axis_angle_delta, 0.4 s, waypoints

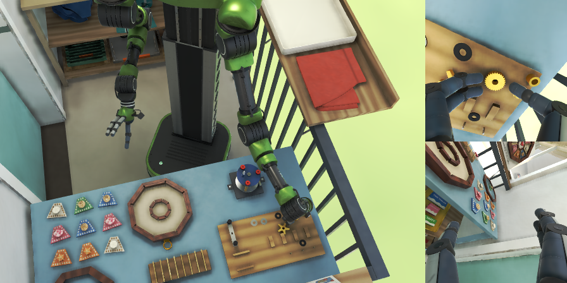R 392 -169 153, 99 7 -15, 16 -26 95, 126, tips 0 -75 146, 12 74 147, -12 74 147. L 463 625 22, 0 0 -100, -76 65 0, 39, tips 0 29 130, 12 -28 131, -12 -28 131. Base. Camera 1038 372 1674, -44 -10 -89, -27 96 3

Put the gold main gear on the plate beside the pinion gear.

right position: 0.0 0.0 0.0; rotation: 0.89 0.44 -0.08 0.1; thumb: 0.0 0.0 0.0; index: 0.0 0.0 0.0; middle: 0.0 0.0 0.0
left position: 0.0 0.0 -1.3; rotation: 0.87 -0.49 0.00 0.5; gripper: 3.9; thumb: 0.0 0.0 0.0; index: 0.0 0.0 0.0; middle: 0.0 0.0 0.0
base: 0.0 0.0 0.0
